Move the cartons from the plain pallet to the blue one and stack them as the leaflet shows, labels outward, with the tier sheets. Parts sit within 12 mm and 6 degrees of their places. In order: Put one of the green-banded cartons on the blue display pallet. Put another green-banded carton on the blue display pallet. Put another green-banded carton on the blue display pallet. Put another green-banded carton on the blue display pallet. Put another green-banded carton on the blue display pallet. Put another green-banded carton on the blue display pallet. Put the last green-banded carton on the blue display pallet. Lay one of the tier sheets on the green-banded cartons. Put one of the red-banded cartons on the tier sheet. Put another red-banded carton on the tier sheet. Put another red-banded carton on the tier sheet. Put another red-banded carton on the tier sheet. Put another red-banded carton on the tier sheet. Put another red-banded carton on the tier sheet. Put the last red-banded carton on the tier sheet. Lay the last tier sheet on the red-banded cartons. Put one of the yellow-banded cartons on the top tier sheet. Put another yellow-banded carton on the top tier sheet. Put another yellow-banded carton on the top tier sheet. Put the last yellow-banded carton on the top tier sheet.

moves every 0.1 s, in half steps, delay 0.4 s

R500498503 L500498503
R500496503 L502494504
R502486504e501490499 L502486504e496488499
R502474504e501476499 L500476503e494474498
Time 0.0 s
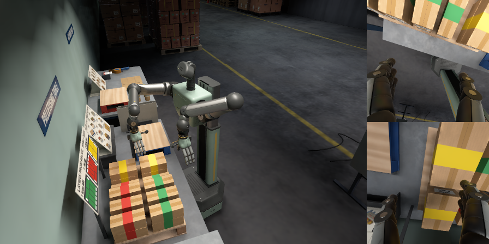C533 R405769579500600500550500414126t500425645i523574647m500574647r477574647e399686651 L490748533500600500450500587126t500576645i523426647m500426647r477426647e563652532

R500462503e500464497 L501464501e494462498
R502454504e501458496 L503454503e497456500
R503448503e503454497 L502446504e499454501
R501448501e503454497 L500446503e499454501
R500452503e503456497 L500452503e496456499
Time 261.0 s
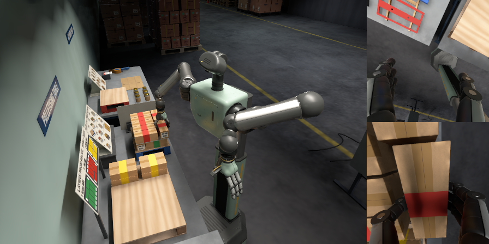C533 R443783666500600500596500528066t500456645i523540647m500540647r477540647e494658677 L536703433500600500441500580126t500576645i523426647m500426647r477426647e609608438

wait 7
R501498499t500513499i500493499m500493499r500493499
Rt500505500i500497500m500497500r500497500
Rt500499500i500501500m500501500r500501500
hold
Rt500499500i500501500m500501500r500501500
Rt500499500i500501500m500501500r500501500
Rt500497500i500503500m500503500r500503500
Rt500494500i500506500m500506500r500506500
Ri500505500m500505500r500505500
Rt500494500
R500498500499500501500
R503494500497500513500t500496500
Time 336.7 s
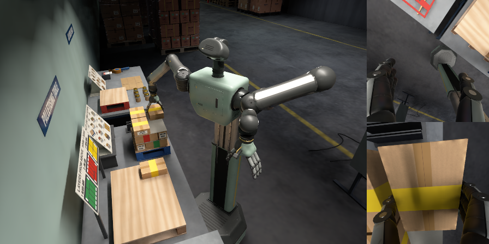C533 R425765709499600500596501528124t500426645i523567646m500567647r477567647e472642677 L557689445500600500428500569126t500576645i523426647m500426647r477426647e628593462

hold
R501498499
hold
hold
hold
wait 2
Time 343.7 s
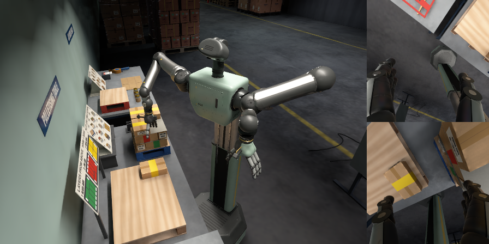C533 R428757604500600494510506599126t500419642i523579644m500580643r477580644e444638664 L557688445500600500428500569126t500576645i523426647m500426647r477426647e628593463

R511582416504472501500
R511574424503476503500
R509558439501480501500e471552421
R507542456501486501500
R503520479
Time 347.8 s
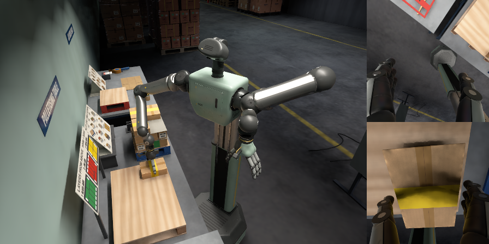C533 R430803569501600500471500596126t500419642i523579644m500580643r477580644e418677621 L557689445500600500428500569126t500576645i523426647m500426647r477426647e628593463

hold
R501498501t500503501i500498501m500499501r500497501
Rt500506503i500494503m500495503r500493503
Rt500509503i500491503m500492503r500490503
Rt500510502i500489502m500489502r500489502
Rt500509501i500494501m500489501r500493501
Rt500496498i500501500m500494500r500499500
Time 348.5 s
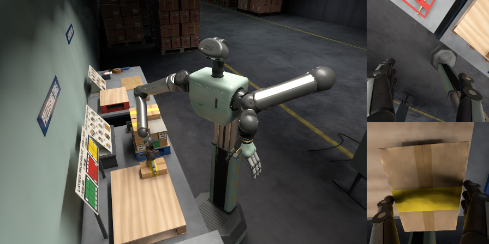C533 R430804569501600500471500596126t500421643i523577645m500579644r477577645e418678620 L557689445500600500428500569126t500576645i523426647m500426647r477426647e628593463

Rt500496500i500498501m500499501r500498501
Rt500503503i500495502m500497502r500495502
Rt500511505i500491502m500493503r500491502
Rt500514505i500491502m500492503r500491502
Rt500516506i500489502m500489502r500488502
Ri500490501
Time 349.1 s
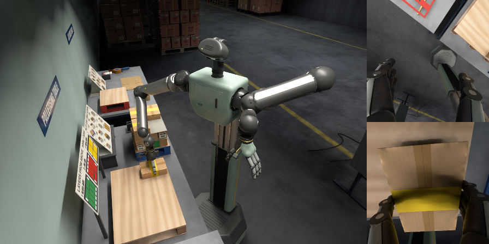C533 R430805569501600500471500596126t500423643i523570647m500569646r477569647e418678620 L557689445500600500428500569126t500576645i523426647m500426647r477426647e628593463

Rm500490501
Rt500516505
R501500501501500501500m500492501r500491501
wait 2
R500470503
R499438507501504501500
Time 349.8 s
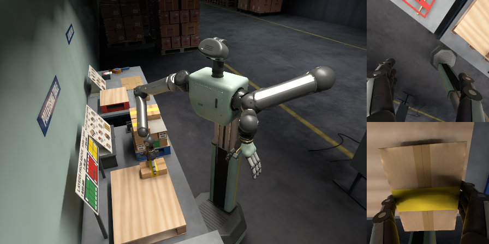C533 R430804569501600500471501596123t500425645i523566647m500566647r477566647e418678620 L557689445500600500428500569126t500576645i523426647m500426647r477426647e628593463

R497410521500512500500
R497394543500518500500
R495388557500526500500
R494390564500530500500
R494392570501532499500
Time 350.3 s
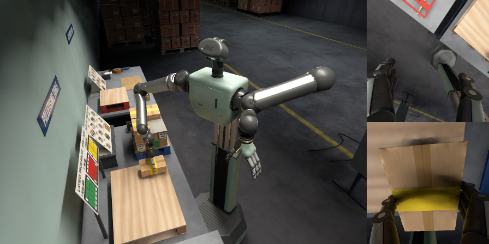C533 R430793571500600500474500597123t500425645i523566647m500566646r477566646e418671627 L557689444500600500428500569126t500576645i523426647m500426647r477426647e628593463

R496394568501532499500t500514505i500490502m500490502r500489502
R498394565501532499500
R501396568501532499500e575444575
R503402575501536501500e591450575
R505416585500542500500
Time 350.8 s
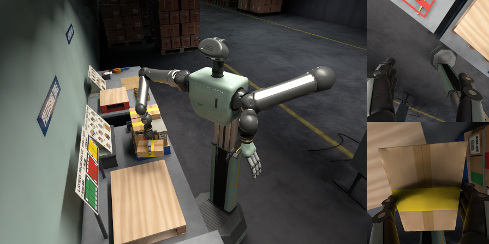C533 R428766587500600500499500600123t500425645i523566647m500566646r477566646e426654645 L557688445500600500428500569126t500576645i523426647m500426647r477426647e628593463

R509450599501548499500
R511480611501554499500
R515496615500556500500e607464539
R520498614500556500500e608472532
R522498611500554500500e599474521
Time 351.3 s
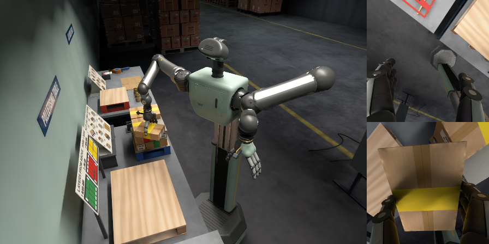C533 R429741610500600500539500592124t500424645i523566647m500566647r477566646e454635670 L557688445500600500428500569126t500576645i523426647m500426647r477426647e628593462

R527500612501556501500e593478513
R531508610501556501500e581486508
R533522607503554500500e573500508
R527550581500540500500t500514505m500491502e533516505
R519576554500528500500e490514502
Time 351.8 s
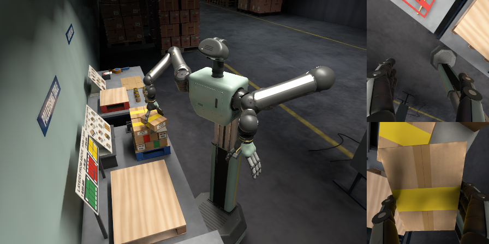C533 R433741641500600500580500560124t500424645i523566647m500566647r477566646e482627677 L557688445500600500428500569126t500576645i523426647m500426647r477426647e628593462

R510576531501516499500e469518502
R504556514503506500500
R500528503
hold
hold
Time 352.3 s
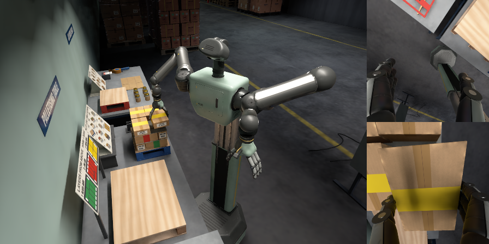C533 R440754660501600500595499530124t500424645i523566647m500566647r477565646e490629678 L557688445500600500428500569126t500576645i523426647m500426647r477426647e628593462

hold
hold
hold
R498506506499500501500
R492514512t500513504i500490502
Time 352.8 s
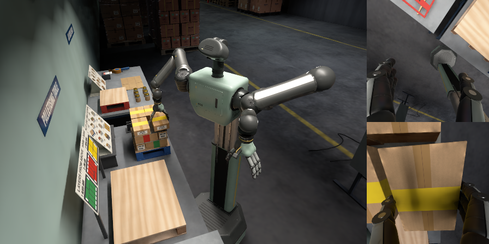C533 R440759661500600501596499529124t500424645i523566647m500566647r477565646e486632679 L557688445500600500428500569126t500576645i523426647m500426647r477426647e628593462

R491518513497500500500
R491518513
R495520509
R500520503
R503512500
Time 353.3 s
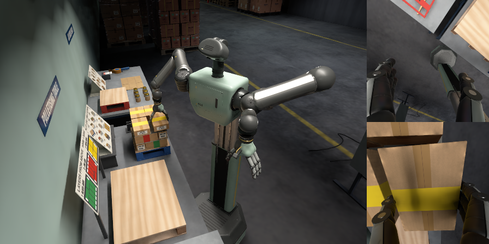C533 R438762663500600500596500529124t500424644i523566647m500565647r477565646e485634679 L557688445500600500428500569126t500576645i523426647m500426647r477426647e628593462

hold
hold
hold
R499500501500500500500
hold
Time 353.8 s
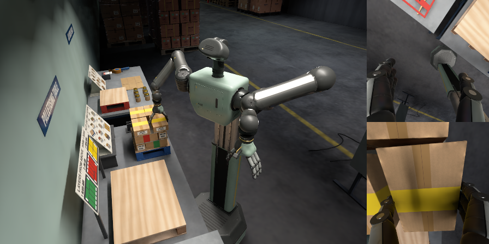C533 R438765664499600499596501529124t500424644i523565647m500565647r477565647e483636679 L557689445500600500428500569126t500576645i523426647m500426647r477426647e628593462

hold
hold
R500498500
hold
hold
hold
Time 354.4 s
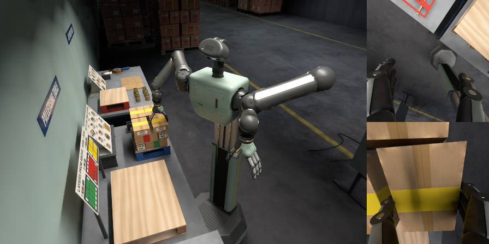C533 R437765664499600499596501529124t500424644i523565647m500565647r477565647e483636679 L557688445500600500428500569126t500576645i523426647m500426647r477426647e628593462

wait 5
Rt500507503i500495501m500496501r500495501
Rt500501500i500499500m500499500r500499500
Rt500499500i500501500m500501500r500501500
hold
Rt500500501i500501500m500501500r500501500
Rt500500501i500501500m500501500r500501500
Rt500497499i500504501m500504501r500504501
Rt500495497i500511498m500511498r500512498
Rt500494495i500511497m500511497r500512497
Rt500496496r500508497
Rt500499499
Rt500502501
hold
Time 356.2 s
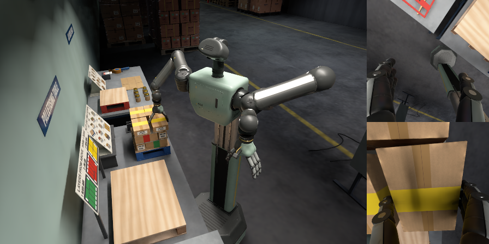C533 R437765664499600499596501529126t500417641i523576645m500576645r477576645e483636679 L557688445500600500428500569126t500576645i523426647m500426647r477426647e628593462

hold
R501496499498500506500t500502502
R501492499495500517500
R506488500493500526500e555480501
R506482500492500530500e554468497
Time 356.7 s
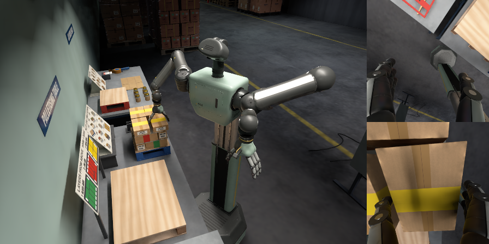C533 R437765664499600499596501529126t500417640i523579644m500579644r477580643e483636679 L557688445500600500428500569126t500576645i523426647m500426647r477426647e628593462

R503480500494500524500t500501500e544472496
R499488499497500513500e514482496
R490498496e481486497
R478502494e456486496
R474500493e451486494
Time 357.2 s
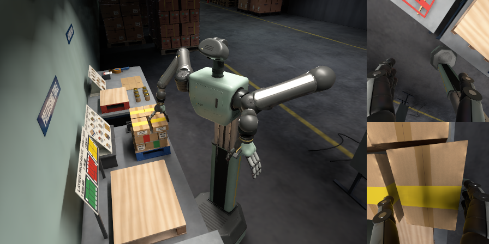C533 R437762664479598494593522529126t500418642i523580644m500579644r477580643e495630679 L557688445500600500428500569126t500576645i523426647m500426647r477426647e628593462

R475500492e457490494
R483500493e467494495
R491498495e476492494
R497498497e484492497
hold
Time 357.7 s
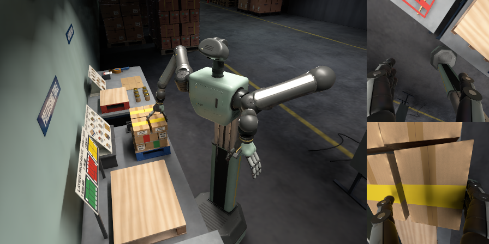C533 R433762663478597493593523529126t500419642i523580643m500580643r477580643e489627678 L557688445500600500428500569126t500576645i523426647m500426647r477426647e628593462

hold
hold
hold
R506472502e507472493
R511446499e503442481
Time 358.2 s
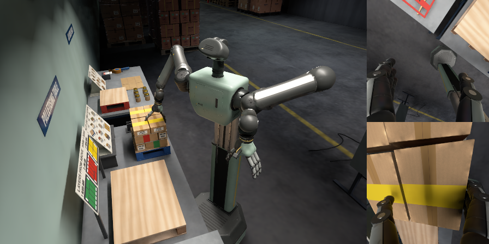C533 R431762662478597493593523529126t500419642i523580643m500580643r477580643e483625677 L557688445500600500428500569126t500576645i523426647m500426647r477426647e628593462

R504434480501506496500e496434478
R490436457502512491500
R474454436502516489500
R463472424502518486500
R458482417502520483500
R458484417502520483500e430520489
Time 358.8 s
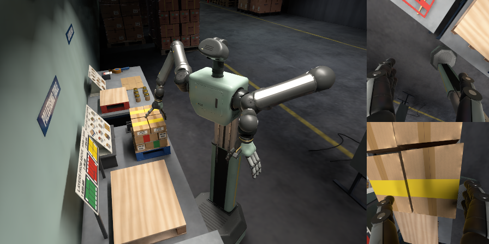C533 R431753660478597494594522527126t500419642i523580643m500580643r477580643e483616674 L557688445500600500428500569126t500576645i523426647m500426647r477426647e628593462

R463484421502518486500e433530488
R466484424501518487500
R472486441501516490500
R479488455501512490500
R490492472
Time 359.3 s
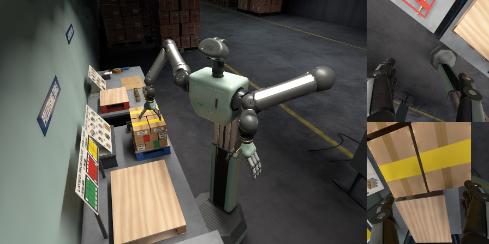C533 R422744640491600499599509511126t500419642i523580643m500580643r477580643e468615670 L557689445500600500428500569126t500576645i523426647m500426647r477426647e628593462

hold
hold
hold
hold
hold
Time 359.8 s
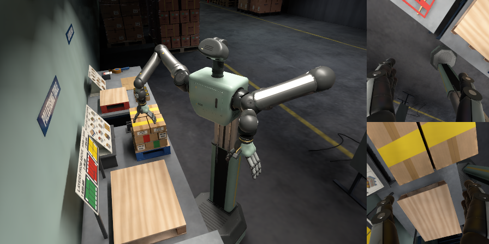C533 R415741625500600500600500499126t500419642i523580643m500580643r477580643e455621666 L557689445500600500428500569126t500576645i523426647m500426647r477426647e628593462

hold
hold
hold
hold
hold
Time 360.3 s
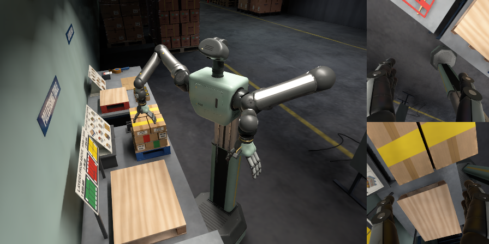C533 R415741625500600500600500499126t500419642i523580643m500580643r477580643e455621666 L557688445500600500428500569126t500576645i523426647m500426647r477426647e628593462

hold
hold
hold
hold
hold
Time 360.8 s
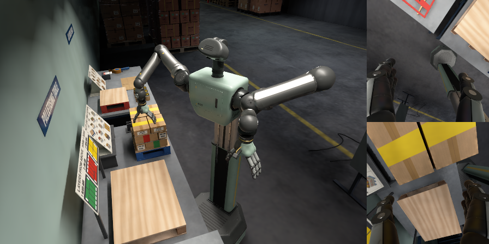C533 R415741625500600500600500499126t500419642i523580643m500580643r477580643e455621666 L557688445500600500428500569126t500576645i523426647m500426647r477426647e628593462

hold
hold
hold
hold
hold
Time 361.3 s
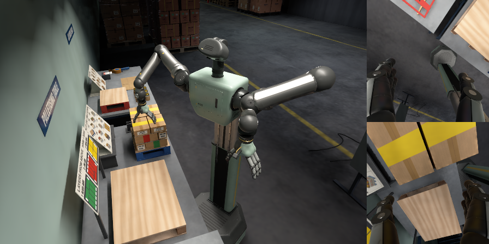C533 R415741625500600500600500499126t500419642i523580643m500580643r477580643e455621666 L557688445500600500428500569126t500576645i523426647m500426647r477426647e628593462

done
